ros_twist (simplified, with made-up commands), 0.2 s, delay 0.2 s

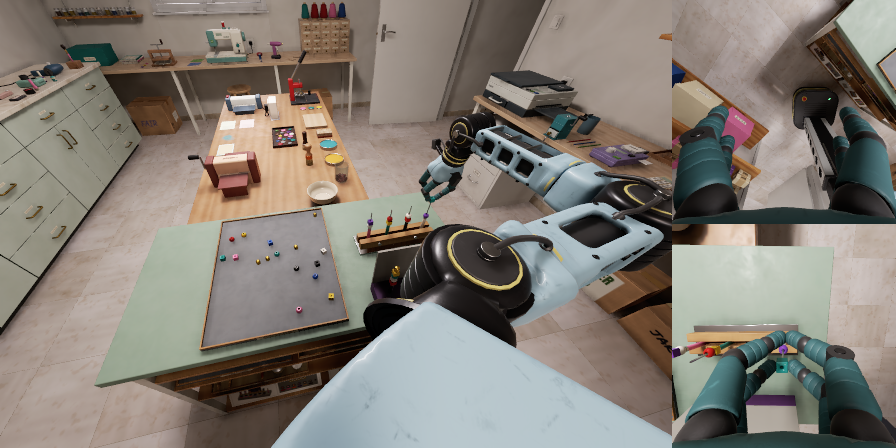R 198 -691 173, 19 -17 -97, -66 -75 0, 0, tips 19 -4 130, 19 9 130, -19 11 131, -19 -16 131. L 403 318 359, 0 0 -100, 0 -100 0, 112, tips 19 66 131, 19 -66 131, -19 -66 131, -19 66 131. Base. Head -54 46. Camera 99 -67 621, 40 -57 -72, -81 -58 0

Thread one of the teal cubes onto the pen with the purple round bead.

right_twist: {linear: {x: 0.002, y: 0.001, z: -0.075}, angular: {x: 0.00, y: 0.00, z: 0.00}}
right_gripper: {position: 0.000}
right_thumb: {thumb_x: 0.000, thumb_y: 0.000, thumb_z: 0.000}
right_index: {index_x: 0.000, index_y: 0.000, index_z: 0.000}
right_middle: {middle_x: 0.000, middle_y: 0.000, middle_z: 0.000}
right_ring: {ring_x: 0.000, ring_y: 0.000, ring_z: 0.000}
left_twist: {linear: {x: 0.000, y: 0.000, z: 0.000}, angular: {x: 0.00, y: 0.00, z: 0.00}}
left_gripper: {position: 0.112}
left_thumb: {thumb_x: 0.000, thumb_y: 0.000, thumb_z: 0.000}
left_index: {index_x: 0.000, index_y: 0.000, index_z: 0.000}
left_middle: {middle_x: 0.000, middle_y: 0.000, middle_z: 0.000}
left_ring: {ring_x: 0.000, ring_y: 0.000, ring_z: 0.000}
cmd_vel: {linear: {x: 0.000, y: 0.000}, angular: {z: 0.00}}
head: {pan: 0.00, tilt: 0.00}
